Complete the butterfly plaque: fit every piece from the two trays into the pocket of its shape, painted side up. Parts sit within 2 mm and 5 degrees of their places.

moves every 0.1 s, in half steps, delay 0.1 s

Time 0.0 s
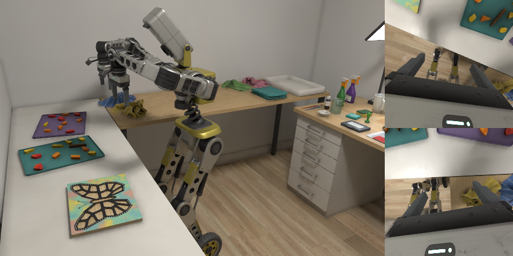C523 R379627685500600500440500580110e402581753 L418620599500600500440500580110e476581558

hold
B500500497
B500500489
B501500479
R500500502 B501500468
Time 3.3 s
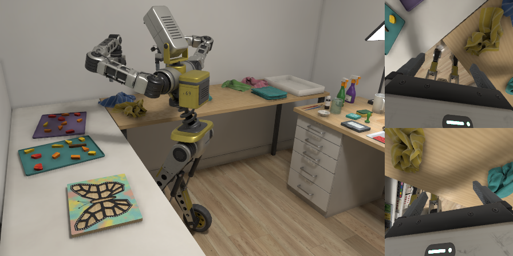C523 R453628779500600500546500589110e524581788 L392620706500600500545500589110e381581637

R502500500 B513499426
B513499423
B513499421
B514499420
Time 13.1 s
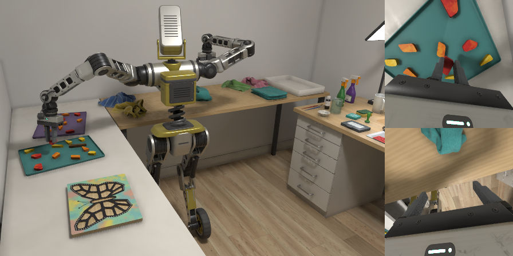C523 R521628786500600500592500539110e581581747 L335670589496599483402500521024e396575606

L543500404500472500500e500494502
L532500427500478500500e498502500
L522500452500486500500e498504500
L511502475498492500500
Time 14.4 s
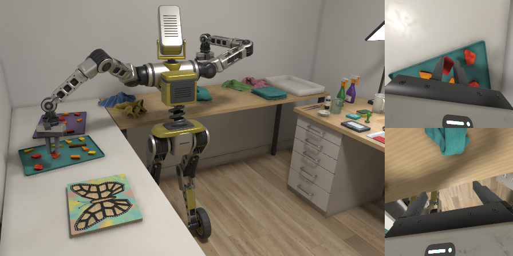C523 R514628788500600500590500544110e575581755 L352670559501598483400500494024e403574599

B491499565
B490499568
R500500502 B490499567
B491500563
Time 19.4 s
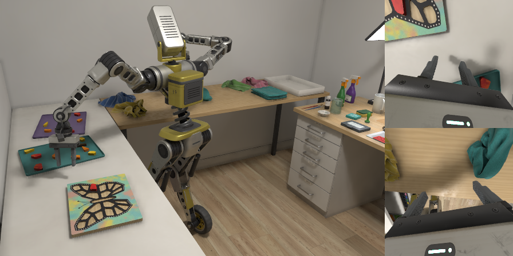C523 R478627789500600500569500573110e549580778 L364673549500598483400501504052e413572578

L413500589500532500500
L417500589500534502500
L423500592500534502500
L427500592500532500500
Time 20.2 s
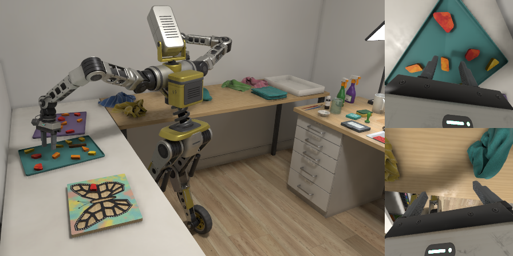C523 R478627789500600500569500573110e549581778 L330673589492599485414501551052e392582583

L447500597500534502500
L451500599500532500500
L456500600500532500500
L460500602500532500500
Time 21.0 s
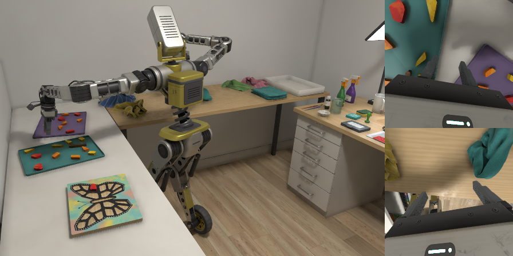C523 R478627789500600500569500573110e549581778 L311673633486599491449500586052e374615594

L480500608500534502500
L486500609500534502500
L490500610500532500500
L494500610500532500500
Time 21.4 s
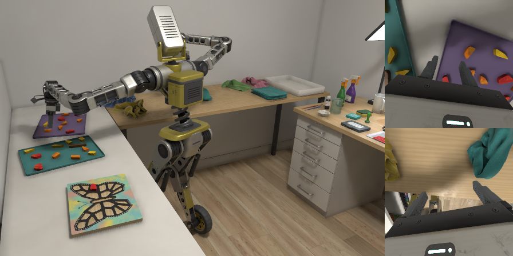C523 R478627789500600500569500573110e549581778 L307673656484599495472500596052e366629611

L498500610500532502500
L501500613500532502500
L507500614500532500500
L511500614500534500500
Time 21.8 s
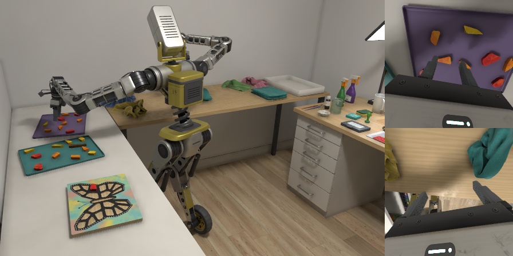C523 R478627789500600500569500573110e549580778 L306673681483599499496500600052e362633630

L515502614502534502500
L519506617502532502500
L523512617500532500500
L526518612500530500500
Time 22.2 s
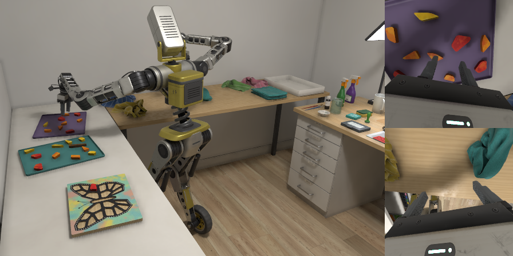C523 R478627789500600500569500573110e549580778 L310674706483599503521500598052e362633650

L527520600500528500500
L521518577502522500500
L516514550502514502500
L509510527
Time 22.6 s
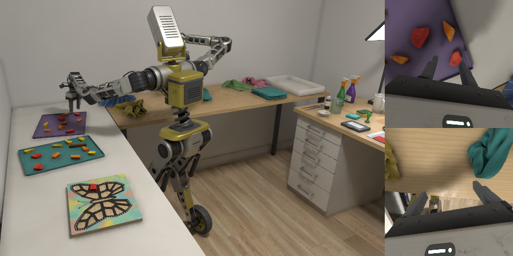C523 R478627789500600500569500573110e549580778 L315678726485599506539500592052e365632664

L503504510500502500500
hold
hold
hold
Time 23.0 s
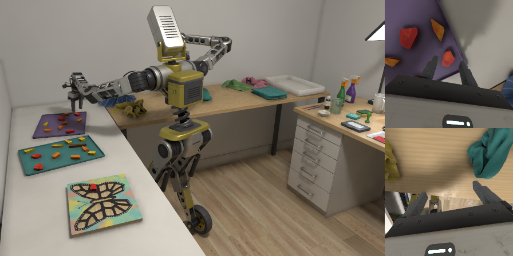C523 R478627789500600500569500573110e549581778 L316679728484599507541500591052e365632665

L500510500500500500490
L500518500
L500524500
L500524500
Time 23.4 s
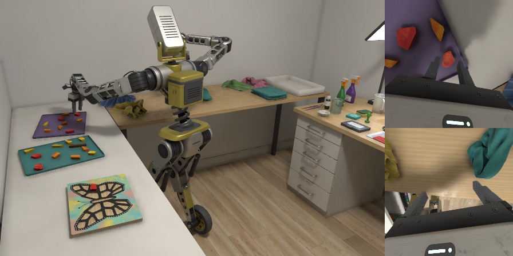C523 R478627789500600500569500573110e549581778 L316682728484599507541500591042e366633666

L500520500
L500514500e500500496
hold
L498500500500500500460
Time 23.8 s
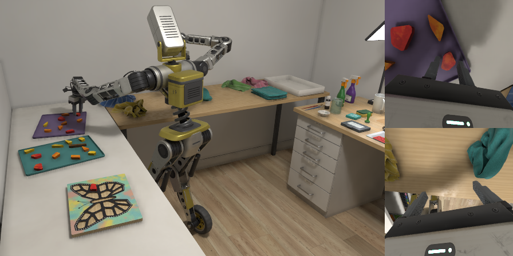C523 R478627789500600500569500573110e549580778 L316685728484599507541500591042e366634665

L500500500500500500460
L500500500500500500468
hold
L500496500
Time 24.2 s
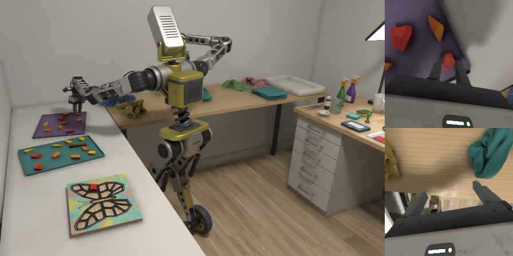C523 R478627789500600500569500573110e549581778 L315685728484599507541500591030e366633666

L500482500
L500464498
L496460483500496500500
L490462465500494500500
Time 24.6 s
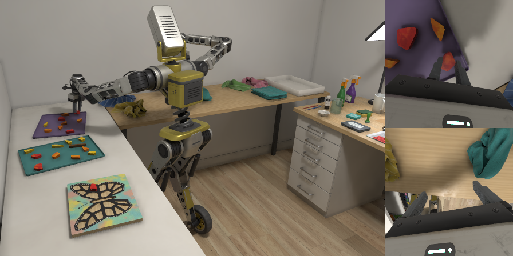C523 R478627789500600500569500573110e549581778 L315679727484599506540500592030e365632664

L483468438500488500500
L476476411500484498500
L474484392500480498500
L475492384500478500500
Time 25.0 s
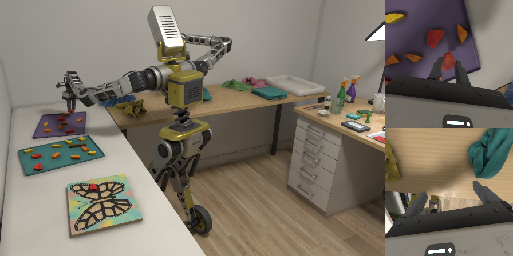C523 R478627789500600500569500573110e549581778 L311674709484599505529500596030e361632649

L479498381500478500500e497500401
L483500381500478498500e503494402
L487500382500478498500
L491500384500478500500
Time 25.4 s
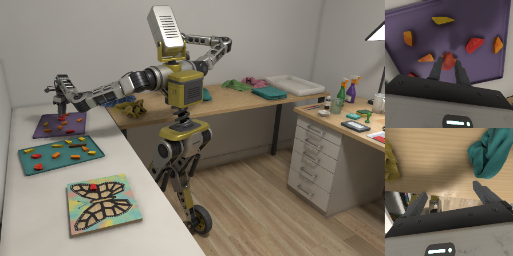C523 R478627789500600500569500573110e549581778 L307673683483599503513500599030e362632627

L495500387498478500500
L499500387498478500500
L503500388500478500500
L509500388500478498500
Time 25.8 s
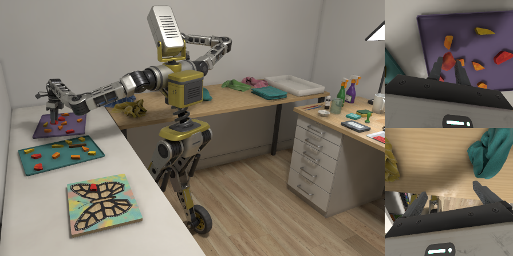C523 R478627789500600500569500573110e549581778 L307673658482598499496500600030e368627608

L512502391500478498500
L516502393500478500500
L520500394500478500500
L524498394500476500500
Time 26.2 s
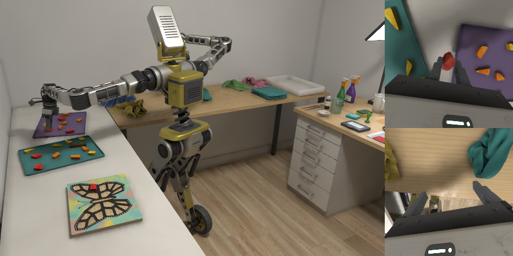C523 R478627789500600500569500573110e549581778 L310674634483598496479500598030e376611591

L528498396500476498500e540390466
L532498397500478498500e541410476
L536500397500478500500e542422483
L542500398500478500500
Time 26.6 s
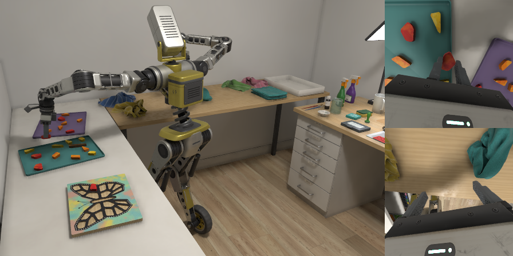C523 R478627789500600500569500573110e549581778 L318673612484599494463500593030e385589586

L545498400500478500500
L549500403500478500500
L553500405498478498500
L557500406498478498500
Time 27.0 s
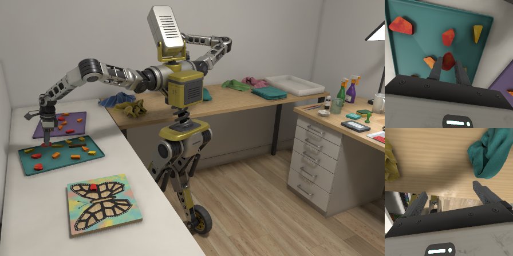C523 R478627789500600500569500573110e549581778 L328673590485599491448500585030e395578583

L563500406500478500500
L567500407500478500500
L569500409500476500500
L572500412500476500500
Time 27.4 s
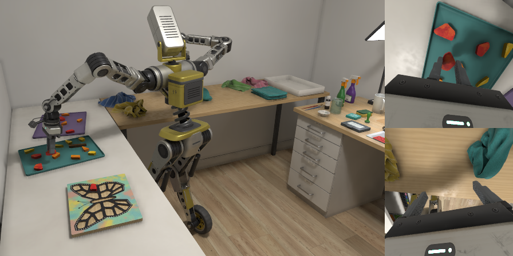C523 R478627789500600500569500573110e549581778 L343673570487598489434499575030e406573580

L578500412500478498500
L582500413498478498500
L586500413498478500500
L590500416500478500500
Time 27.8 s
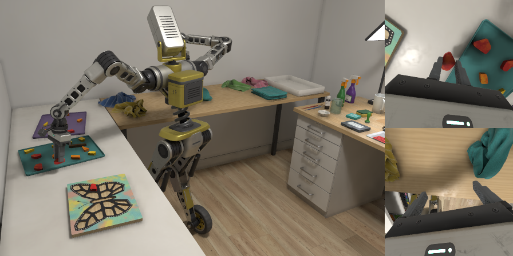C523 R478627789500600500569500573110e549581778 L361673551489598487422500562030e418571577

L596500418500478500500
L600500419500478498500
L602500419500478500500
L606504421500478500500e555512494
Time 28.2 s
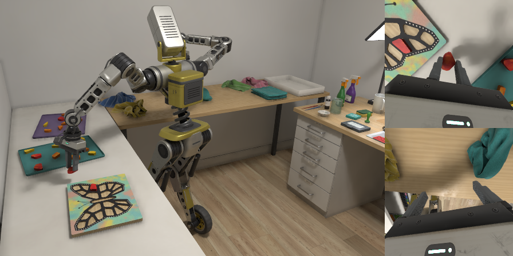C523 R478627789500600500569500573110e549581778 L383673533491599486413499549030e433574575

L611510424498478498500e534504500
L613514426498478498500e518506498
L606518432500480500500e511512495
L593518442500482500500e511518493
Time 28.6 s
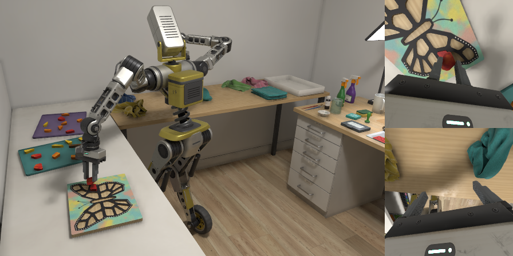C523 R478627789500600500569500573110e549581778 L407676518494599485406499534030e439576574

L567516461498488500500e509518493
L541512476498492498500e507514495
L519506488e500508496
Le498500500
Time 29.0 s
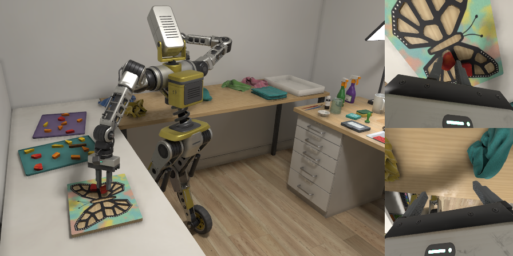C523 R478627789500600500569500573110e549580778 L418679512496599484404500527030e440579573

hold
hold
hold
L500504502
L500510502
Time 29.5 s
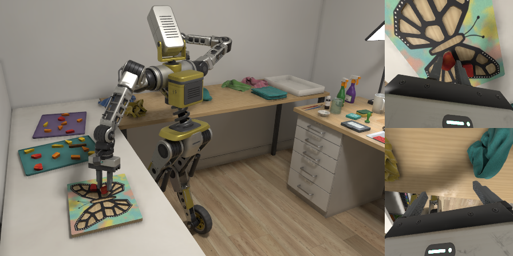C523 R478627789500600500569500573110e549580778 L418679512496599483404500527030e440579573

L498514500
L498514500500502502500
L500512500
L502508500500500500500
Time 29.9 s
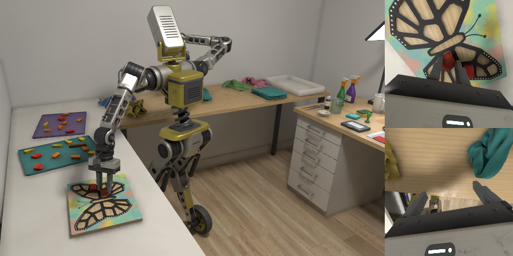C523 R478627789500600500569500573110e549580778 L417682512495599484404500528030e441581572

L500506500
hold
L500502500
hold
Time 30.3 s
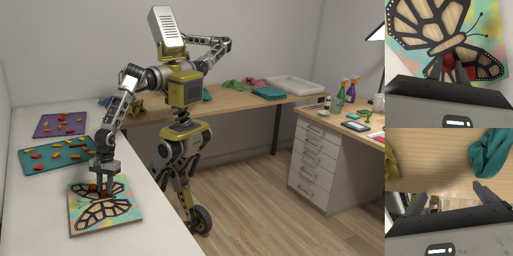C523 R478627789500600500569500573110e549580778 L418683512495599484404500528030e440582572

hold
hold
L500500500500500500515
L500500500500500500506
hold
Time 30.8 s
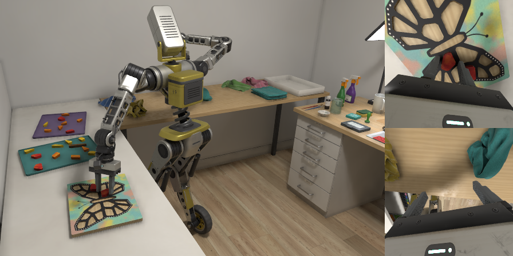C523 R478627789500600500569500573110e549580778 L417683512495599484404500528043e440582572

hold
L500492500
L500478500
L492468503500504500500
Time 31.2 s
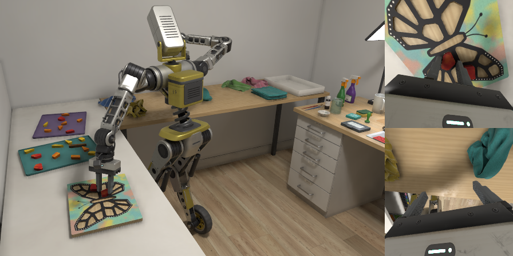C523 R478627789500600500569500573110e549580778 L417681512495599484404500528036e441580572

L475468509500508500500
L451472521502518500521e477474509
L422476533502528498500e465476508
L400482545502536498500e459480507
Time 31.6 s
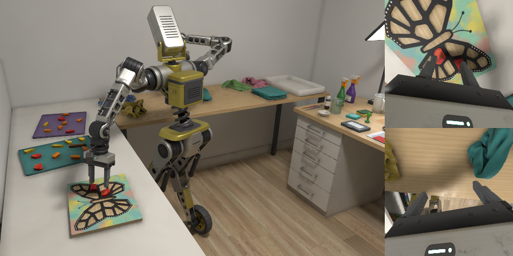C523 R478627789500600500569500573110e549581778 L407675516494599485408500540057e436575574

L389490554502542498500e453486507
L385496559502546498500e449492504
L386500564502546498500e449498504
L392500566504546498500e451502505
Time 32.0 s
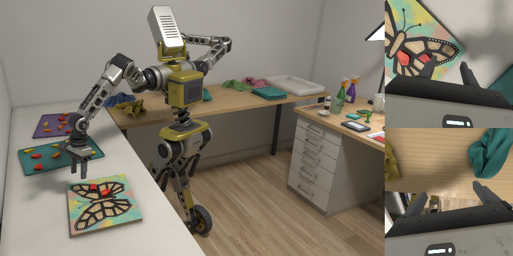C523 R478627789500600500569500573110e549580778 L382673529491599489427501568057e425573575

L395500571504546498500e451504507
L399498571502544500500e451504507
L403500574502546498500
L407500576502546498500
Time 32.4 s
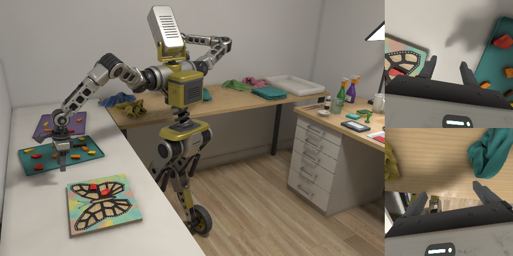C523 R478627789500600500569500573110e549580778 L360673544490599495455500589057e414574577

L411500578500544498500
L414500581500544498500
L418500585500546498500
L424500588500546498500
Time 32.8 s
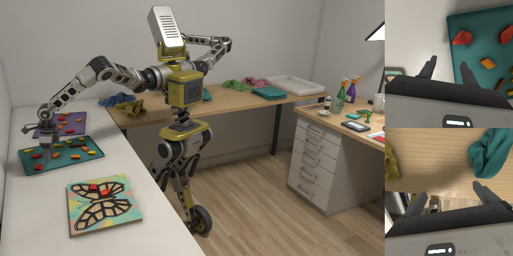C523 R478627789500600500569500573110e549580778 L341673562491600498487500599057e403578578

L428500588500546498500e450522516
L429500591500546498500
L433502595500546498500
L437500597500544498500
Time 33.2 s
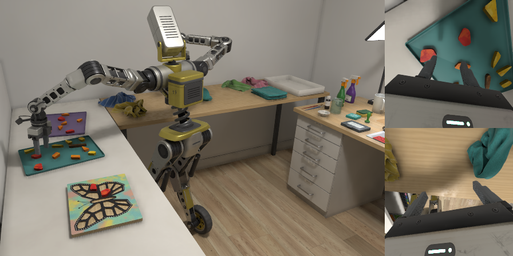C523 R478627789500600500569500573110e549581778 L325673582493600501522500597057e393584582

L442500600500544498500
L446500601498546498500
L448500603498546498500
L452500607498546498500
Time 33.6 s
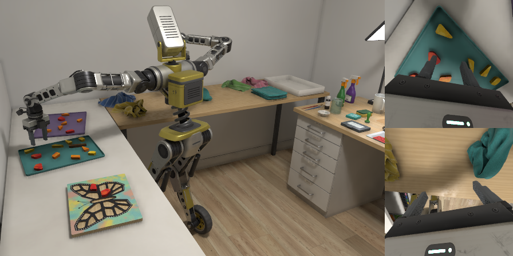C523 R478627789500600500569500573110e549581778 L313673604496600502554500584057e382597586

L455500610500546498500
L459500612498544500500
L463502615498544500500
L464506619498546500500
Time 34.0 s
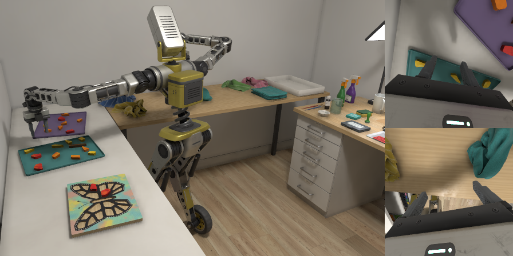C523 R478627789500600500569500573110e549581778 L304674628499600503579499561057e371619599

L468514621496546500500e454544601
L475520616496544500500
L480520604498538502500
L487520581498530502500
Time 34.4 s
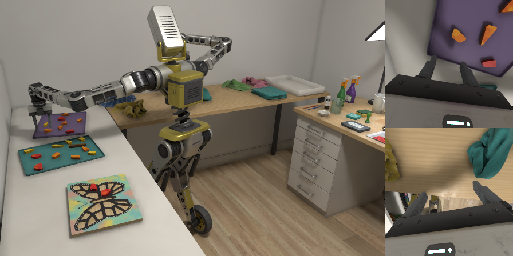C523 R478627789500600500569500573110e549581778 L298677653500600501595499532057e362627620

L492516553498520500500
L495510530500510500500
hold
L500500502
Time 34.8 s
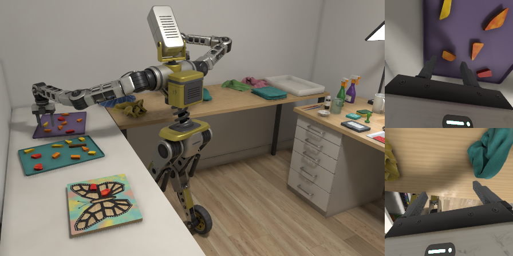C523 R478627789500600500569500573110e549581778 L297679661500600500597500523057e361627628

hold
hold
L500510500500500500490
L500518500
L500522500
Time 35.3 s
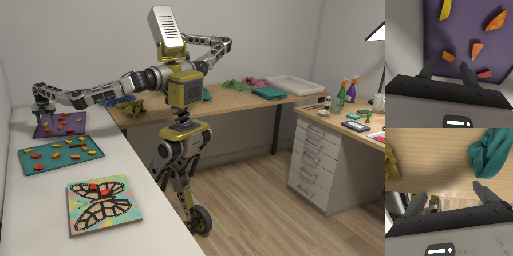C523 R478627789500600500569500573110e549581778 L297681661500600500597500523047e361628628

L500522500
L500518500
L500512500
L500506500
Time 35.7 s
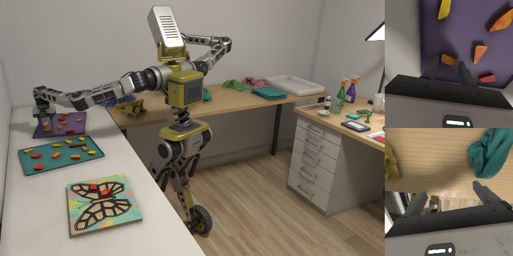C523 R478627789500600500569500573110e549581778 L297685661500600500597500523047e361629628

L500502500500500500460
L500500500500500500460
L500500500500500500460
L500500500500500500490
